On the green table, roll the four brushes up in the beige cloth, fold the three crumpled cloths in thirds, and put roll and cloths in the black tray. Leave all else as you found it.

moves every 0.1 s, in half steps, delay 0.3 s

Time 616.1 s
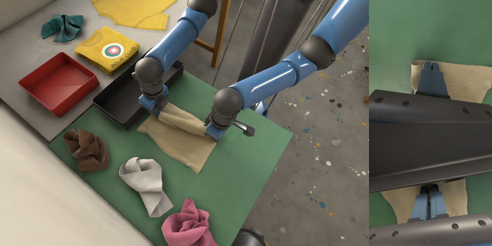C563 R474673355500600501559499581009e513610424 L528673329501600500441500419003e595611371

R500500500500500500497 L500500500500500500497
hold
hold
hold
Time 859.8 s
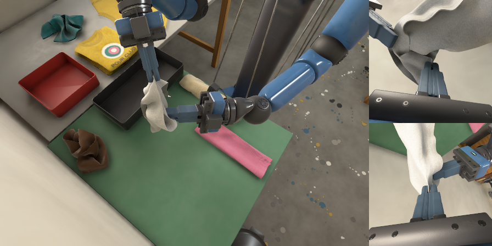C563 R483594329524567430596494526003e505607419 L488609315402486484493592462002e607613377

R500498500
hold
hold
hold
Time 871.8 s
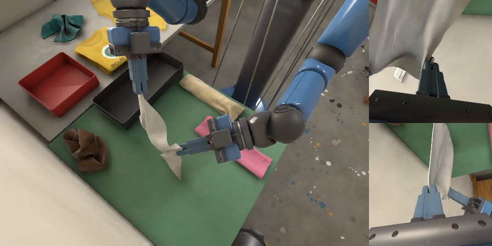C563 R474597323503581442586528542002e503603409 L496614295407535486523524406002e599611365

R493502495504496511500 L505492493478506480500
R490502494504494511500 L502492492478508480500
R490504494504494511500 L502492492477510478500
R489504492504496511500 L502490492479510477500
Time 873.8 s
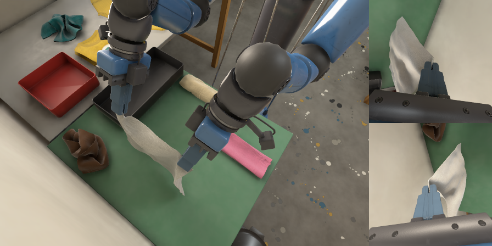C563 R463602313474586455557551565002e505598399 L500605284455582464466447422002e577600350

R495500496503498505500 L504494495492506486500
R496502497503498505500 L502496495492504489500
R496502497 L501496497495504491500
L500498500497502495500
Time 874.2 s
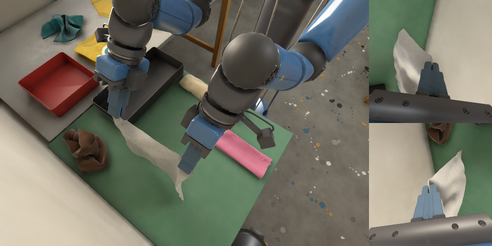C563 R461603312470585457552553567002e505597398 L501603282465584459454447429002e573598349

hold
hold
hold
hold
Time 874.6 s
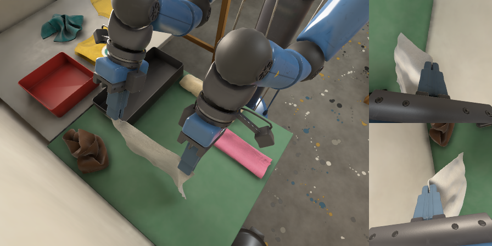C563 R460603311469585457550553568002e505597398 L501603282469585457449447432002e571597349

hold
hold
L500498500
hold
hold
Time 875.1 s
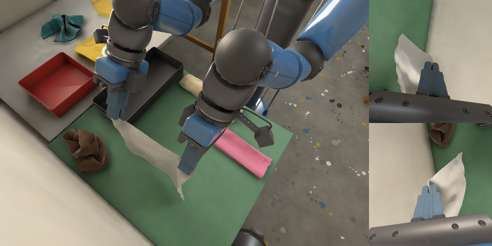C563 R460603311469585457550553568002e505597398 L501603282469585457450447432002e571597349

hold
hold
hold
hold
hold
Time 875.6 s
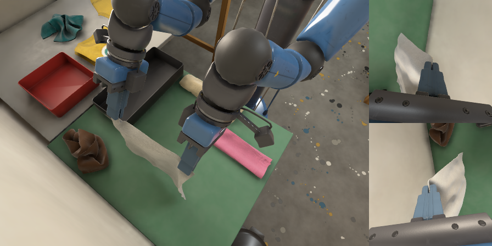C563 R460603311469585457550553568002e505597398 L501603282469585457450447432002e571597349

R492502489499500503500 L495502487498500501500
R485504476497500504500 L490506473497500504500
R482506471495500503500 L486508466496500505500
R479508470493500504500 L487508464495500503500
R480510472496498505500 L489510467495500503500
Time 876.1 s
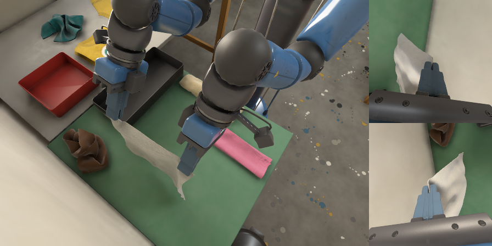C563 R460603310468585457550553568002e505597397 L500603281468584457450446432002e571597348

R484510475496498505500 L489510472496500505500
R489510481 L493510479
R494510489 L497510486498500501500
R500510500 L502510499
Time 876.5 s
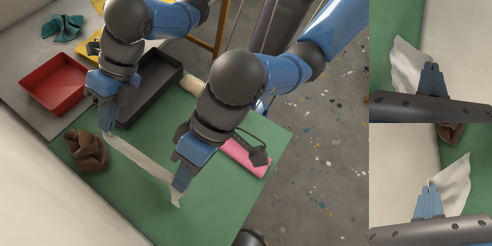C563 R455606303466582454548557567002e503595395 L497606272466582454451443434002e570595345

R507510512 L508508511502500499500
R517510523504500498500 L517508523504500498500
R523510531505502497500 L523510531504500495500
R526512536505502497500 L526512536504500495500
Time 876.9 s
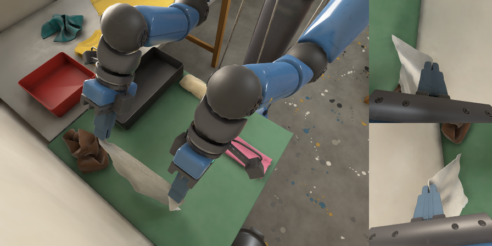C563 R454608301466581453548558566002e503595395 L496608270465581453452442434002e571595345

R527512538507500496500 L527512538507500496500
R526514538506500494500 L527514538507500496500
R525516537504500495500 L525516534504500495500
R523520533505500497500 L524518532504500495500
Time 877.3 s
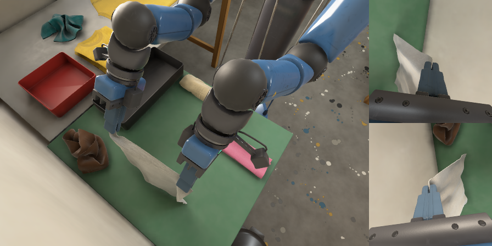C563 R458610307467583455549556567002e506598399 L501610276467583455451445433002e574598349

R522522529505500497500 L523522531
R522524529504500498500 L521524530504500498500
R522526529504500498500 L521528530504500498500
R521530530504500498500 L522530529503500496500
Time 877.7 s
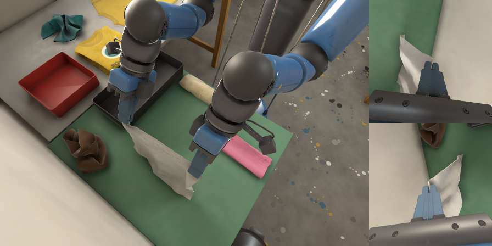C563 R464614315470586459551551569002e508602404 L506614284470586459449449430002e578602353

R521532530504500498500 L522532529503500496500
R521534530504500498500 L521534530504500498500
R521536530504500498500 L521536530504500498500
R521536530504500498500 L522534527504500498500
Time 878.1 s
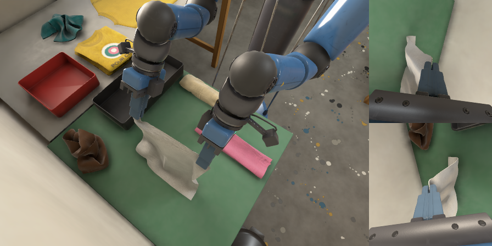C563 R469620321471587461552549571002e512605411 L511620290471587461449451429002e583605358

R521534530504500498500 L522534527504500498500
R520534528504500498500 L521534530504500498500
R520534528504500498500 L521534530503500496500
R521532530 L522534529
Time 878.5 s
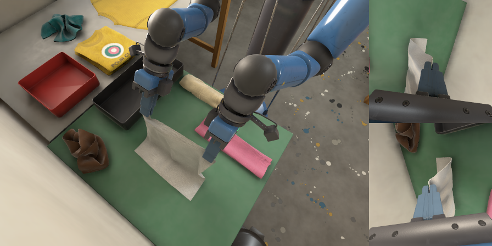C563 R473628328472589463552546572002e515609418 L516628297473589463448454428002e589609363

R522532531504500498500 L523534531504502498500
R524536532 L524534532
R524538532503500496500 L524536532504500498500
R525538534 L525538534
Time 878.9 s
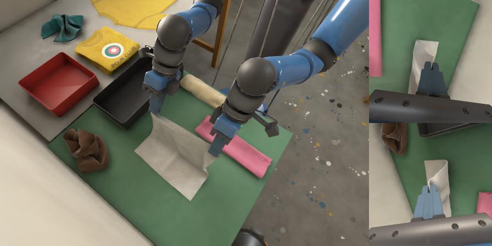C563 R478635334474590465553544573002e518611425 L520636303474590465447456427002e595611369

R525538534504500498500 L525538534503500496500
R524538535 L525538534
R523536533504500498500 L524536532504500498500
R522534531 L521534530
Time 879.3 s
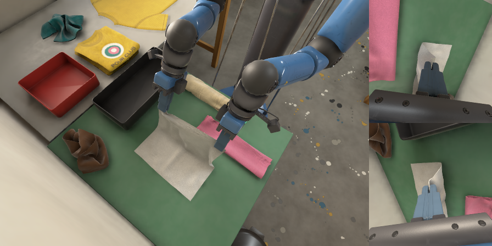C563 R483644341476591466554541573002e521613434 L526644310475591467446459426002e602613375

R520532528502500499500 L520532528502500499500
R518528524502500499500 L518528524502500499500
R516522521 L516522521502500499500
R511518517502500499500 L513518516
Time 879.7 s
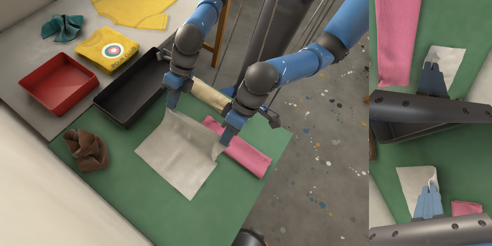C563 R489652349477592469554539574002e524613442 L531652317476592469446461426002e609613380

R508514511 L508514511502500499500
L506508506
R501502502
hold
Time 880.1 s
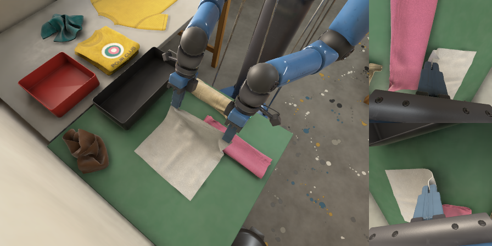C563 R492657353477592469554538575002e526614448 L534657322477592469446462425002e614614383

hold
R500498500 L500498500
Re498510496 Le497510499
R500498500e500520496 L500498500e496520497
Re499526494 Le495526496
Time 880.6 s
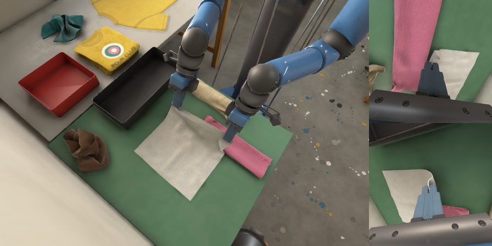C563 R493658354477593470554538575002e526614449 L535658323477593470446462425002e615614384

Re498530492 Le494530497
Re498534492 L500498500e493536495
Re497538490 Le492538493
Re496536489 Le490536494
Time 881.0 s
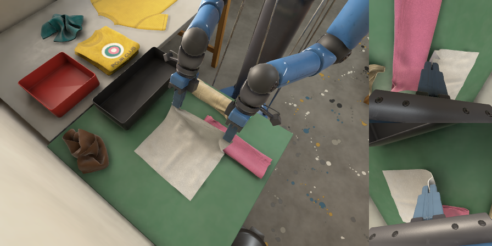C563 R493658354477592469554538575002e526617448 L535658323477593470446462425002e614617383

Re496534489 Le490534494
Re497528490 L500500500e493528495
R500500500e498520492 Le494520497
R500502500e500512496 L500502500
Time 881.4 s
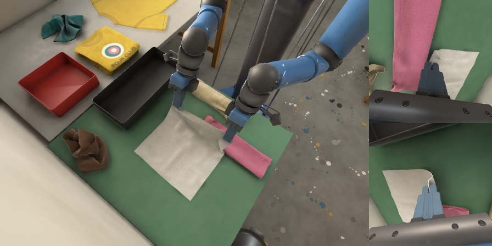C563 R493658354477593470554538575002e525627446 L535658323477593470446462425002e612627382

hold
hold
R494502494506500494500 L493498492506500494500
R489502488513500491500 L488498482510500490500
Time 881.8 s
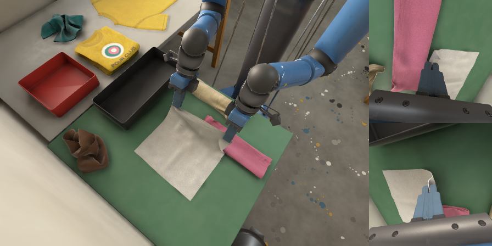C563 R493658354477593470554538575002e525630445 L535658323477593470446462425002e612630381

R484504479517500489500 L480498472516500487500
R482506476519500485500 L476500468519500485500
R483506477519500485500 L476498468519500485500
R484506479520500487500 L478498469517500486500
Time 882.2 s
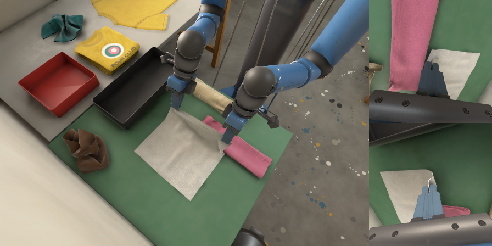C563 R491658352482595475556531577002e524630440 L533658320482595475444469423002e607630378

R484506479518500488500 L479500470518500488500
R485508481517502489500 L478506473517500489500
R485512481517500489500 L478512473516500487500
R485516481517500489500 L480516472516500487500
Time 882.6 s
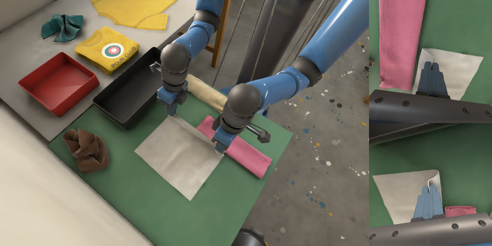C563 R487660347492599490558513580002e518627426 L528658313493599489441487420002e593627367

R484516484514500488500 L482518476515500490500
R487516484514500488500 L484520479515500490500
R490518485517500489500 L485522481517500489500
R491520487518500488500 L486524483518500488500
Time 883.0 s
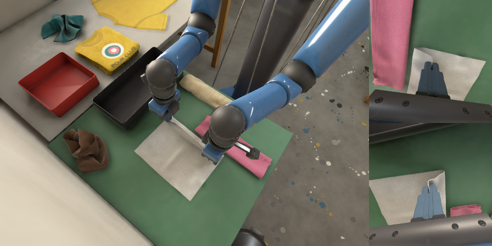C563 R484663342503600504559496581002e512622412 L523661306503600503441504419002e581620355

R489520488518500488500 L487526484518500488500
R490520490518500488500 L488526486516500487500
R493516492515500490500 L492522489514500488500
R497510495510500493500 L496516493511500492500
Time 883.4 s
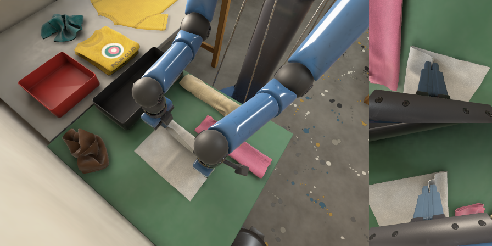C563 R482667340511598515558481579002e508618405 L520666303511598515442519421002e574614348

R499506498504500495500
hold
R500498500 L501500502
hold
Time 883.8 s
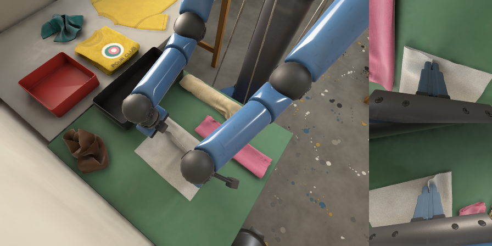C563 R480671338518595525556469577002e503612396 L518671301519595525444531423002e566605340

hold
hold
hold
R500498500500500500510 L501498502500500500510
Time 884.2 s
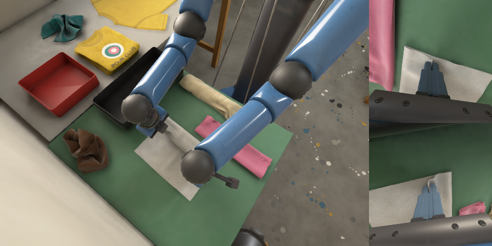C563 R480671338519595525556469577002e502611396 L518671301519595525444531423002e566605340

R500498500500500500508 L501498502500500500507
L500498500
R500498500500500500515 L499498498500500500512
R499498498
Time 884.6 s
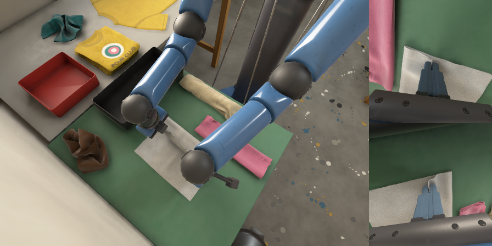C563 R480671338519595525556469577002e502611396 L518671301519595525444531423002e566605340

R498498496501500502511 L499498498502500499511
R498496496499500503500 L499498498
R498496496498500501516 L498496496501500502508
R496498497
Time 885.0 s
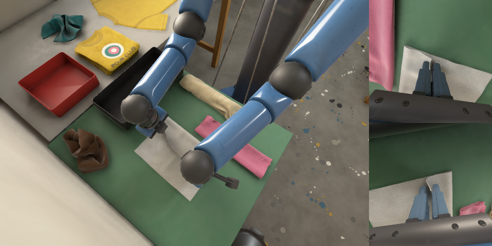C563 R480670337518595525556469577012e502611396 L518670301519595525444531423009e566605340

R495494496498500501513 L498496496498500501504
R493490492495500503500 L494492494
R491486487494500506504 L490486490496500502505
R485480481492500507500 L490482485494500506500
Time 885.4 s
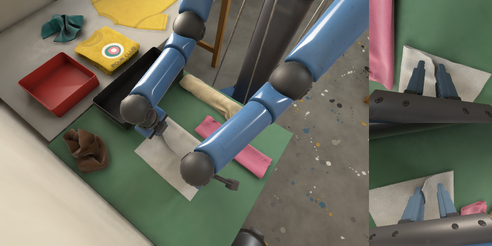C563 R479670336518595524556470577032e502611395 L518670300518595525444531424028e565604339

R483476477490500507500 L489480483492500507500
R485478481490500507500 L490482485493500504500
R490482485492500507500 L491486487493500504500
R493490492 L493492492
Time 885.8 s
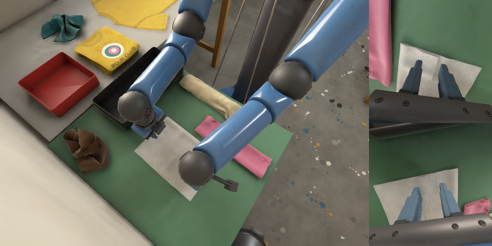C563 R476666333514597519557477578036e502610395 L516667297516596522443527422033e565603338

R498496496498500501503 L499498498500500500503
L500498500500500500500
hold
hold
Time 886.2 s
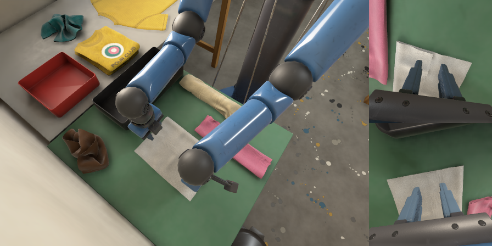C563 R474663330510598514558483579036e502610394 L514664295514597519442523422033e565603338

hold
hold
R492498493498502501500 L493498492497500504500
R484498484495502503500 L487496484492502507503
R479496477491502505500 L483494477490502507500
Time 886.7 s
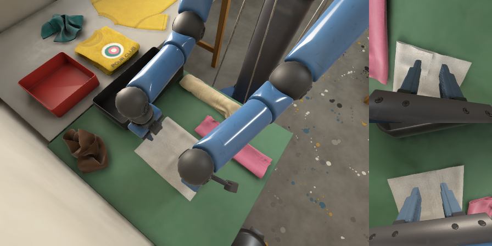C563 R474663330510598514558483579039e502610394 L514664295514597518442523422036e565603338

R477496474490502507500 L480494477489502508500
R475496475492502507500 L479496475489500508500
R477498474494502506500 L481498478490500507500
R478502476493502504500 L484502479492502507500
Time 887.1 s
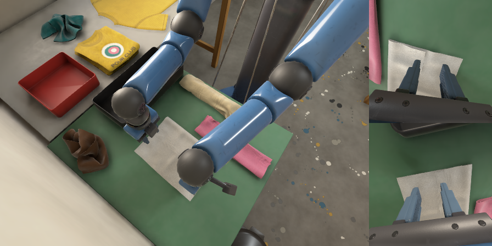C563 R471662326507599510560488579039e501609393 L511663291509599513441516421039e564603338

R481508481495502503500 L484506479493502504500
R481514483497502504500 L484512479495502503500
R482518480497502504500 L483516482496502505500
R483522482496502502500 L486518483496500505500
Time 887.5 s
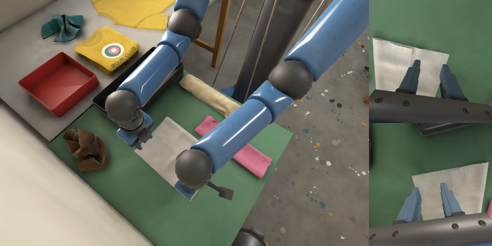C563 R466663321504600505561494579039e498606390 L507664286504600506439507421039e563601337

R485520485496502502500 L488518486496500502500
R490516490496502502500 L490516490496502502500
R493512492 L494512494
R495508496 L498506496
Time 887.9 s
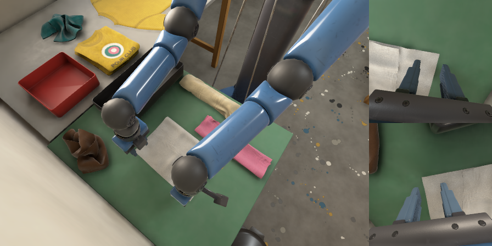C563 R462667317502600503563496578039e496602387 L503668282502600503439503421039e561597335

L499500498
hold
hold
R503506501 L501508502
